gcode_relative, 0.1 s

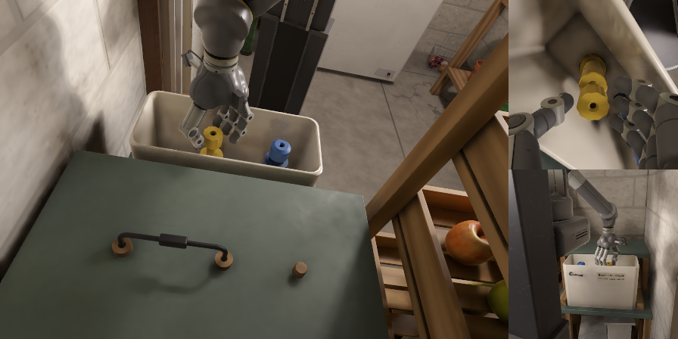R 498 -33 878, 0 0 -100, -89 46 1, 54, tips 0 -40 175, 30 35 177, 0 38 178, -30 35 177. Camera 980 145 1392, -64 -9 -76, -34 92 17

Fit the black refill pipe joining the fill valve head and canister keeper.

G91 G1 X2.0 Y0.6 Z13.4 A0.0 B0.0 C0.7 S51.4
M100 (thumb) 0.0 2.0 0.6
M100 (index) 0.0 -1.6 0.9
M100 (middle) 0.0 -1.2 0.6
M100 (ring) 0.0 -2.1 0.3
